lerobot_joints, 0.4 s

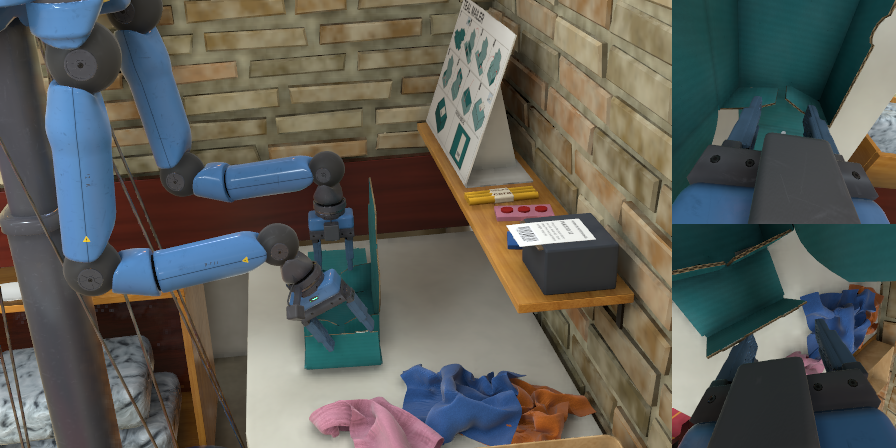R joints -8 -14 110 -4 -66 -74, 461 -180 96, 52 1 -86, 85 -13 51, 78. L joints -13 2 97 0 -99 -77, 444 133 81, 1 0 -100, -100 0 -1, 56. Torso joints 745. Base. Camera 443 -1568 946, 1 91 -41, 100 -3 -6
{"right_j1.pos": -7.6, "right_j2.pos": -13.6, "right_j3.pos": 110.1, "right_j4.pos": -4.0, "right_j5.pos": -65.9, "right_j6.pos": -74.3, "right_grip.pos": 83, "left_j1.pos": -12.7, "left_j2.pos": 2.5, "left_j3.pos": 96.9, "left_j4.pos": -0.1, "left_j5.pos": -98.7, "left_j6.pos": -77.5, "left_grip.pos": 60, "t1.pos": 744.7, "forward.pos": 0.0, "left.pos": 0.0, "turn_left.pos": 0.0}

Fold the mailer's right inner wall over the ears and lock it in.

{"right_j1.pos": -17.8, "right_j2.pos": -11.5, "right_j3.pos": 113.9, "right_j4.pos": -9.3, "right_j5.pos": -72.5, "right_j6.pos": -64.3, "right_grip.pos": 83, "left_j1.pos": -12.3, "left_j2.pos": 2.4, "left_j3.pos": 94.4, "left_j4.pos": 0.0, "left_j5.pos": -96.8, "left_j6.pos": -77.6, "left_grip.pos": 61, "t1.pos": 744.1, "forward.pos": -0.2, "left.pos": -0.1, "turn_left.pos": 0.0}
